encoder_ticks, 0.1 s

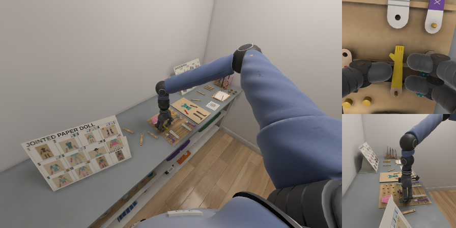R joints 96 28 -117 104 -65 -1 44, 724 -109 12, 0 0 -100, -51 86 0, 16, tips 0 -20 159, 15 19 160, -15 19 160. Torso joints 714. Base. Camera 138 -23 729, 70 -16 -69, -22 -97 0
3143,2365,712,3229,1307,2042,2544,16,0,-20,159,15,19,160,-15,19,160,714,0,0,2048

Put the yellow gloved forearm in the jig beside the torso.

3141,2365,712,3228,1309,2039,2543,16,0,-20,158,15,18,160,-15,19,160,714,0,0,2048
